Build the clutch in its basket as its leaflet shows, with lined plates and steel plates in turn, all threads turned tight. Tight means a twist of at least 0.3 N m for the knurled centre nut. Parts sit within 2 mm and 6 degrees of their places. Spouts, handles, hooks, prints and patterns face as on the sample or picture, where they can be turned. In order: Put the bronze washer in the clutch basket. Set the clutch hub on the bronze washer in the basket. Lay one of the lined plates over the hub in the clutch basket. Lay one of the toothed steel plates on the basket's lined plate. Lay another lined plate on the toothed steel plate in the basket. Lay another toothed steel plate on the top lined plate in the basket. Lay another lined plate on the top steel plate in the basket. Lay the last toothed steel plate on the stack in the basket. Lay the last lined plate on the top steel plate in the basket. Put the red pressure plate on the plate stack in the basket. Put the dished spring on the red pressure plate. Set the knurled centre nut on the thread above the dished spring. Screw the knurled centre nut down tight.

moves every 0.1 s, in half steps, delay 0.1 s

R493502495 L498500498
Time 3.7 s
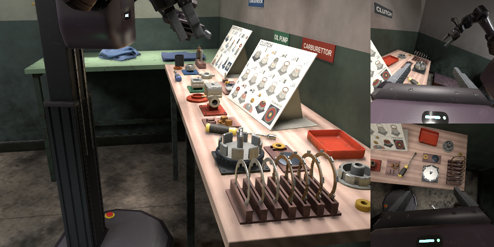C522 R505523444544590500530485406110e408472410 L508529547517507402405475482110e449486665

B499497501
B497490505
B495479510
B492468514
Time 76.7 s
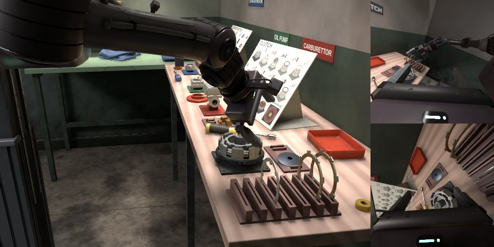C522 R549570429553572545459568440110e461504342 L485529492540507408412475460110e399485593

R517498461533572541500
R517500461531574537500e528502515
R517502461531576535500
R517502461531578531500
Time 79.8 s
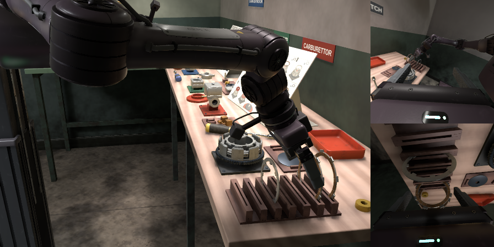C522 R564587400547588506487500599110e471513350 L485529492540507409412475460110e399485593

R504518500
R502512500498500500460
R500502500500500500460
R498496500500500500460
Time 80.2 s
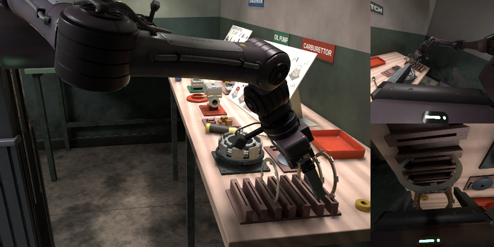C522 R566592401547588506487500599110e472515352 L485529492540507409412475460110e399485593

R498496500
hold
R498500500500500500460
R498500500500500500490
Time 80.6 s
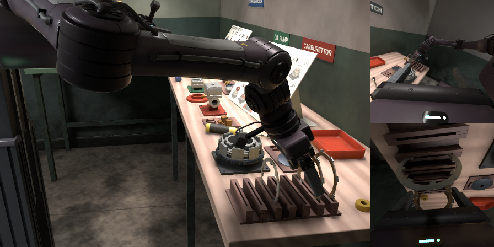C522 R566591401547588506487500599099e472514352 L485529492540507409412475460110e399484593

R498500500500500500490
R498500500500500500490
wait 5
R498492500
R498480500
R496462500
R496446500500500498500
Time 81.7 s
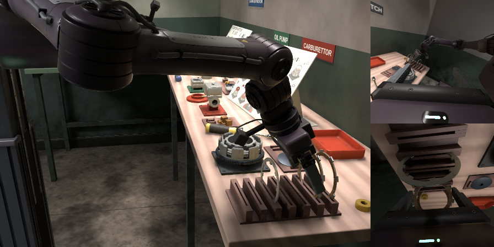C522 R566589401546589506487500599099e472514352 L485529492540507409412475460110e399485593

R496434502498494498500
R494428506494484496500e514476504
R490436514486466492500
R485448522476448487500
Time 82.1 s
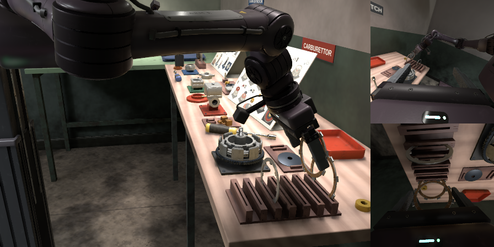C522 R565573402548587507478504597099e471508349 L485529492540507408412475460110e399484593

R481460527471434483500
R479466533467426481500
R475476537463426479500
R473482541461426475500
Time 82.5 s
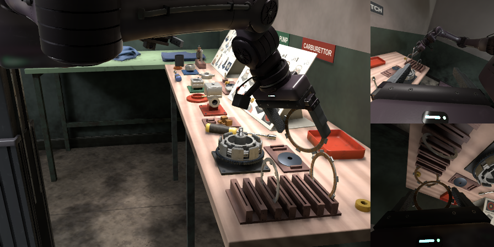C522 R562566408553584513440527576099e469505347 L485529492540507408412475460110e399484593

R472488545461426473500
R472494543459426473500
R473502543457428471500
R472506543455430468500e502498500
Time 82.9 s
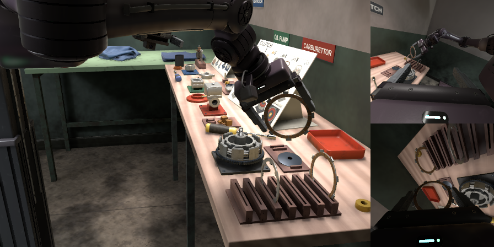C522 R557563417560577520420556521099e465504344 L485529492540507408412475460110e399485593

R470510543455432468500
R473512541453434466500
R473516541453434464500
R473516541451436462500
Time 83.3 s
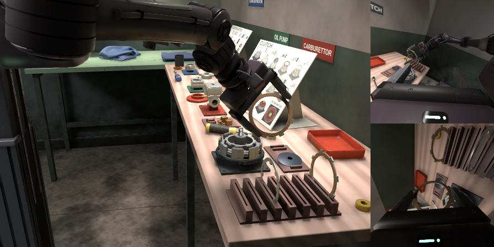C522 R551565427566570527441571461099e463503343 L485529492540507408412475460110e399485593

R473518539449438460500
R473520541449440458500
R473520541449442456500
R475518539447444456500
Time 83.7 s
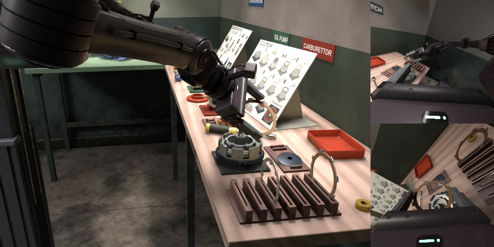C522 R546569436570562535490557418099e462506343 L485529492540507408412475460110e399485593

R475518539447446456500
R475518537449452456500
R479524529461462465500e525520521
R485530520473474475500e525518521
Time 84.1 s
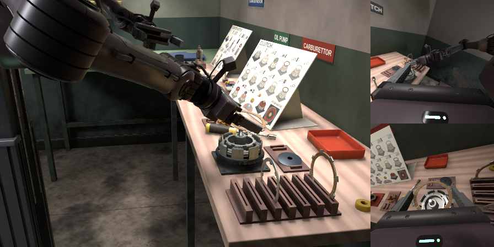C522 R540573445574552542542512410099e465510345 L485529492540507409412475460110e399485593

R492530510484486485500
R494528504
R496518500
hold
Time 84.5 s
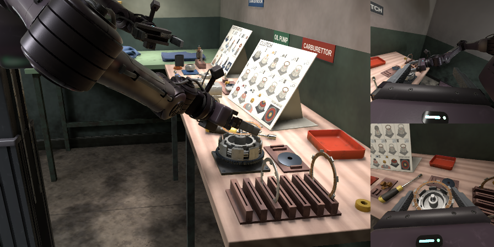C522 R539579447575550543550500414099e466513347 L485529492540507409412475460110e399485593

hold
hold
R498508498
R498516498502498500500
R496520498504498502500
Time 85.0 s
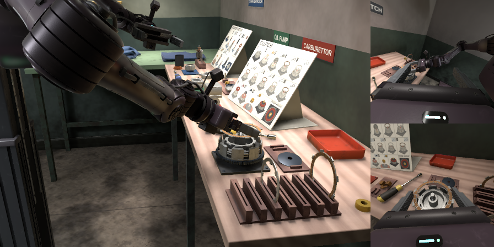C522 R539580447575550543550500414099e467513348 L485529492540507408412475460110e399485593

R496520498
R496518498
R496514498500500500511
hold
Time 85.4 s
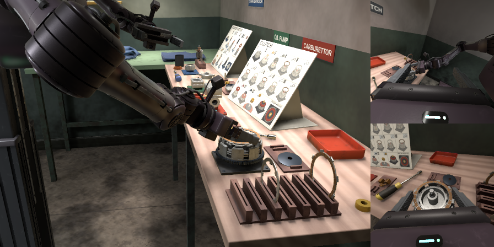C522 R539584447574550545551502414099e467515348 L485529492540507409412475460110e399485593

hold
hold
hold
hold
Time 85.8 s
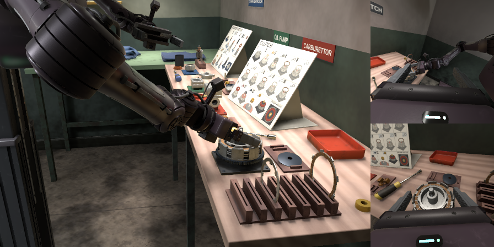C522 R539585447574550545551502414110e467515348 L485529492540507408412475460110e399485593

hold
hold
R498486500
R498470500
R498458496502502502500
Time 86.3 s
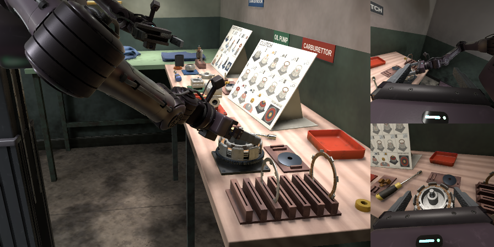C522 R539583447574550545551502414110e467515348 L485529492540507408412475460110e399485593

R496454494506506506500
R498458486518516515500
R499472476529528525500
R499486464539542535500
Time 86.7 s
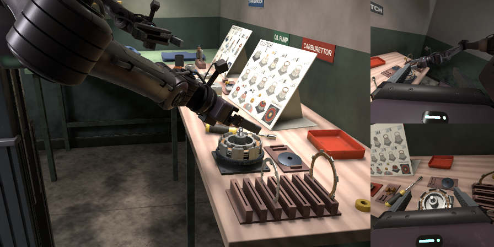C522 R539574445574552543542514410110e464510345 L485529492540507408412475460110e399485593

R499494458547552542500
R502498456549556544500
R500500456549558542500
R500500456549560538500
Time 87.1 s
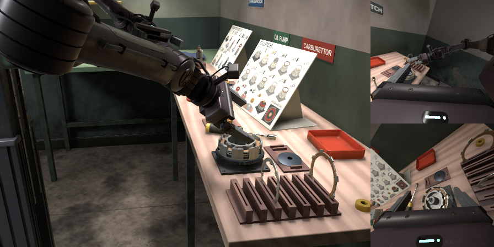C522 R539572436571561534497552415110e460507342 L485529492540507408412475460110e399485593

R500502456549562538500e506492500
R502502456547564536500e512494504
R504502454547566534500e510498504
R500504456545568532500e514500506
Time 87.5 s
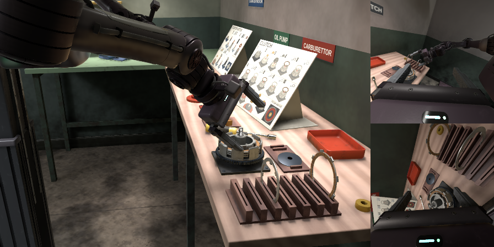C522 R540572426567570525446569452110e458504341 L485529492540507408412475460110e399485593

R500504456543570530500
R502502456543572526500
R500504456543572525500
R500504456541574523500
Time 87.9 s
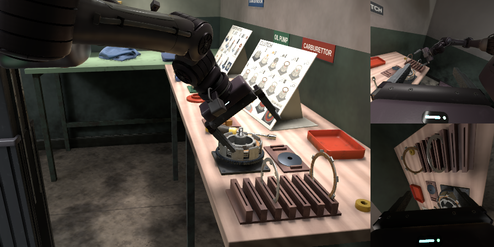C522 R541572417562577515422561511110e458503340 L485529492540507408412475460110e399485593

R500504456539576521500
R500506456537576517500
R500506456535578515500
R500508456534578513500
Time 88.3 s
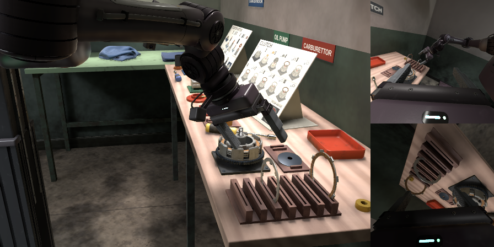C522 R541573407556583505438538568110e459503341 L485529492540507408412475460110e399485593

R499508460532574511500
R497506466526564509500e524506513
R497504474520548507500e522502513
R498502486510526502500
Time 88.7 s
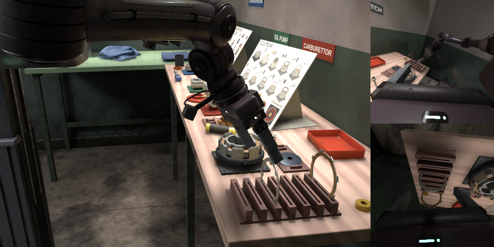C522 R541575399549587496479516596110e460504342 L485529492540507409412475460110e399485593

hold
hold
R496514500502500500500
R498528500504500500500
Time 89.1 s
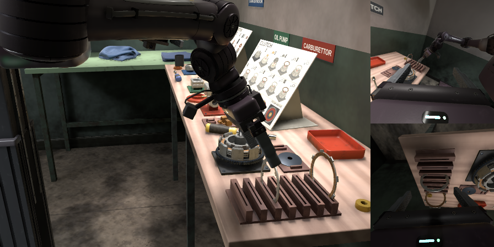C522 R541575398548587495486513598110e461504342 L485529492540507408412475460110e399485593

R498542498504500500500
R498550498504502500500
R498550500506502500500
R500546502
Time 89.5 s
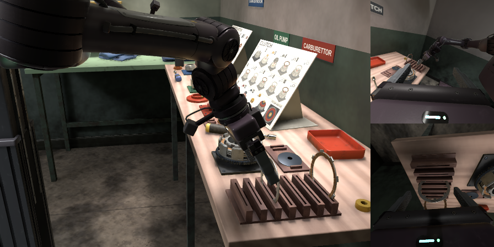C522 R542585397547588498487510599110e460505342 L485529492540507409412475460110e399485593

R504536500502500498500
R506526502
R506518502
R504512502502500500460
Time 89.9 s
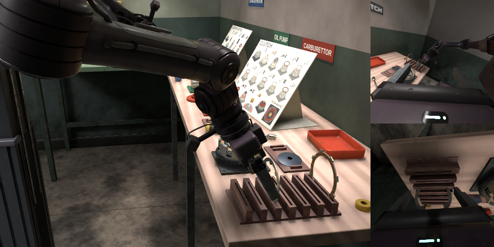C522 R543592398548588499487508599110e460508342 L485529492540507409412475460110e399485593

R500504500502500500460
R498498498500500500460
hold
R498498500500500500460
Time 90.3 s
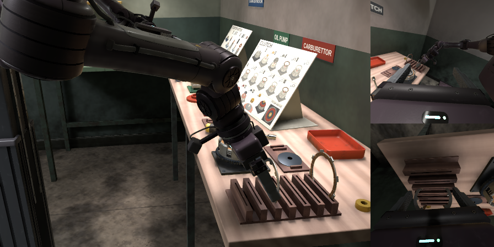C522 R544593398548588500487507599099e461509343 L485529492540507408412475460110e399485593

R498500500500500500490
R498500500500500500490
R498500500500500500490
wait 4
R498490500
R498478500
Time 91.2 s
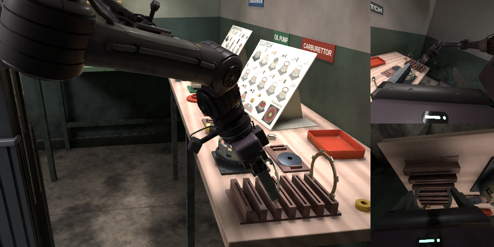C522 R544593398548588500487507599098e461509343 L485529492540507409412475460110e399485593

R498458500
R496440500498498498500
R496434504496490498500
R496436510494478498500
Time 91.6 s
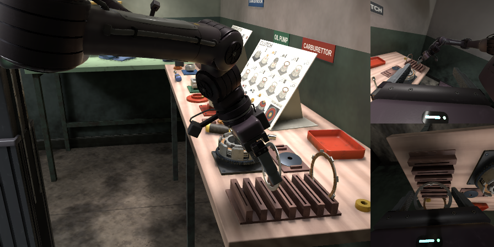C522 R544582398548588500486508599098e460506342 L485529492540507408412475460110e399485593

R497454522486456496500
R495474534478434491500
R495486540474422487500
R495494542471416485500e508496504
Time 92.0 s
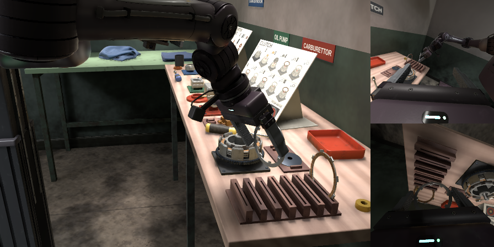C522 R543573404551586508450522584098e459503341 L485529492540507408412475460110e399485593

R493496542469414481500
R495496542469416477500
R492498544469416475500
R492498544467416471500
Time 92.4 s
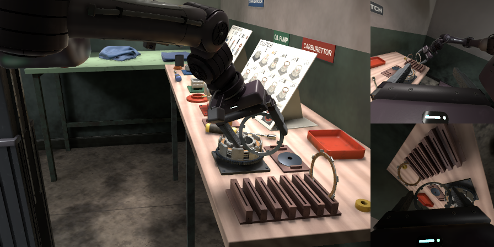C522 R542572413553582522417546531098e457502340 L485529492540507408412475460110e399485593

R493498542467418467500
R493500542467420463500
R492500544467422461500
R493500542465424459500
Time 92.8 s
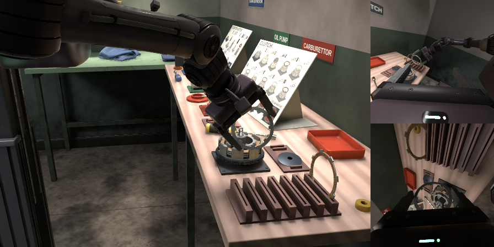C522 R541572423555575536432566467098e455502339 L485529492540507408412475460110e399485593

R492500544466424455500
R492500544466426451500
R493500542466430449500
R493500542466430447500e522510511
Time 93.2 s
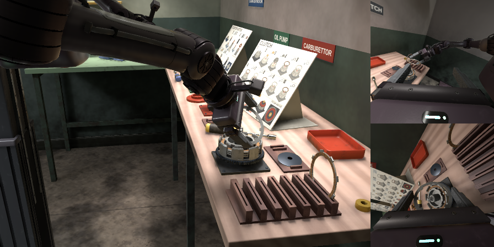C522 R540572433556567549488565425098e456503339 L485529492540507409412475460110e399485593

R493502542466432445500e526510513
R493502540466436441500
R491506540468440439500
R491508538470444439500
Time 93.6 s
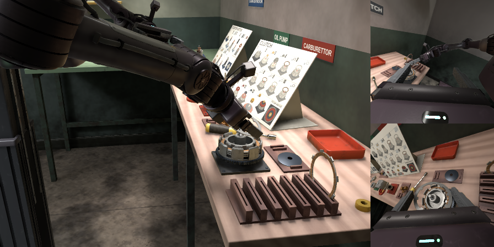C522 R539572442555557561551535421098e458505341 L485529492540507409412475460110e399485593

R493516530476454449500
R495526522481468465500
R496530512489484480500
R496528504496494492500
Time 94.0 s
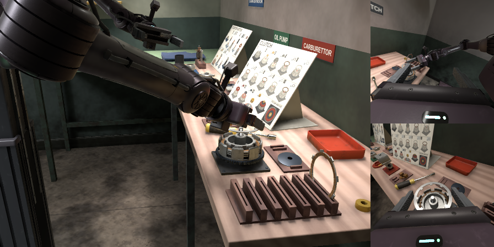C522 R539577448553550568579501438098e461509343 L485529492540507409412475460110e399485593

R496518498
hold
hold
hold
R498506500500502500500
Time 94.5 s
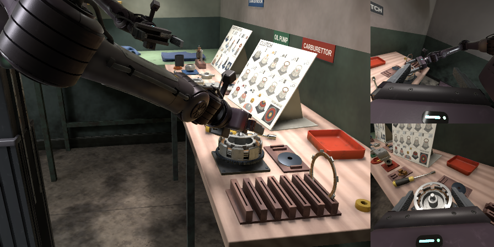C522 R538580448553550569580500439098e462510344 L485529492540507409412475460110e399485593

R498514500500504502500
R496520500500506502500
R496522500500506500500
R498522500500504500500
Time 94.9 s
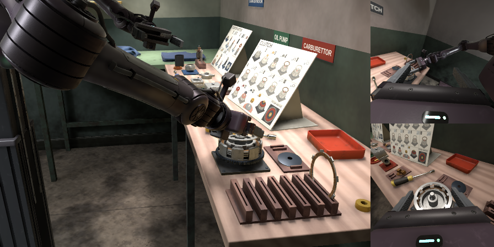C522 R539582448554551567578500437098e462512344 L485529492540507409412475460110e399485593

R498518500
R498514500
R498510500
hold
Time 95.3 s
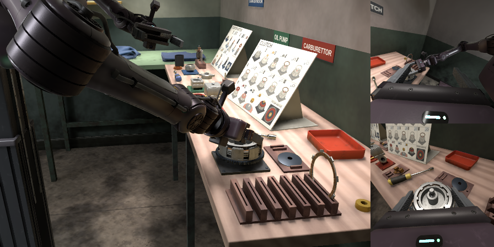C522 R539586448555551566577501436098e463514345 L485529492540507409412475460110e399485593

hold
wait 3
R498500500500502500512
hold
hold
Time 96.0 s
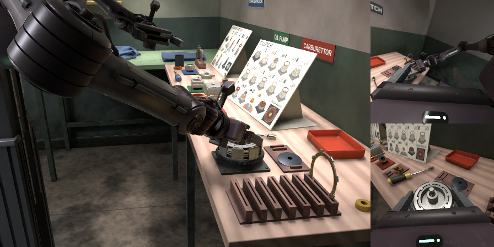C522 R539587448555551566577501436098e463514345 L485529492540507408412475460110e399485593

hold
R498502500
hold
R498500500
R498496500
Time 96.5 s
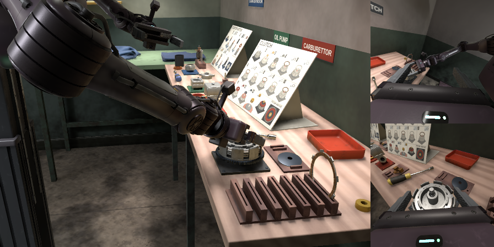C522 R539586448555551566576501436110e463514346 L485529492540507408412475460110e399485593

R498492500
hold
hold
hold
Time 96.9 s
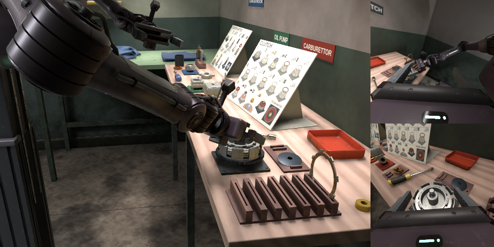C522 R539585448555551566576501436110e463513345 L485529492540507409412475460110e399485593

R498486498
R498468498
R498454498500502502500
R498452496504504506500
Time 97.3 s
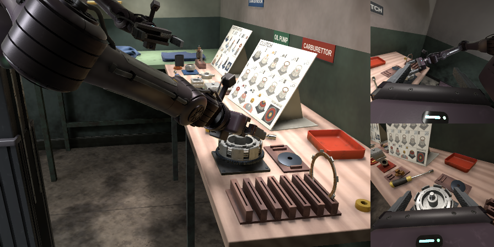C522 R539581448555551566576501435110e462512344 L485529492540507408412475460110e399485593

R504458488511516518500
R511470480519528533500
R519482471524540545500
R523494465530550553500
